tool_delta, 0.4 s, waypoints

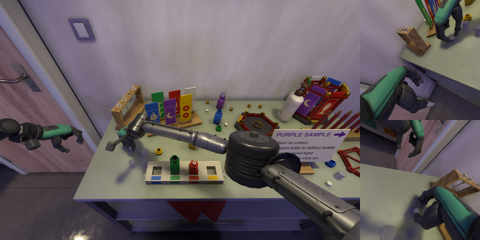R -220 537 381, 1 100 0, -76 1 65, 18, tips 15 32 123, 24 65 125, 6 65 125, -10 40 65, -21 39 59. L -459 514 370, 0 100 1, -50 1 -86, 39, tips 15 -20 124, 24 -74 126, 6 -73 125, -10 -40 66, -21 -39 60. Base. Head 0 40. Camera 1362, 0 70 72, 100 0 0

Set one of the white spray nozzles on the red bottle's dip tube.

R500500508500500500505t500496501i500501501m500502501r500500501l500500500 L500500500500500500499t500500500i500500500m500500500r500500499l500500500 B500500500
